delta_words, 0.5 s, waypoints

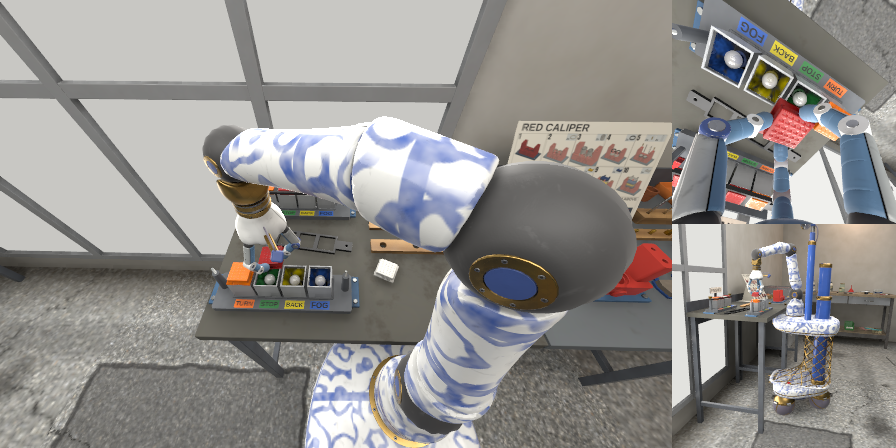R -137 438 281, 1 100 0, -100 1 1, 40, tips 0 -23 144, 28 12 146, -28 11 146. Base. Head 0 50. Camera 1440, 0 77 64, 100 0 0

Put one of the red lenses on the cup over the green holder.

R left 20 down 28 near 20 tipaway 0 close 15t500504498i484494494m516494494 B500500500
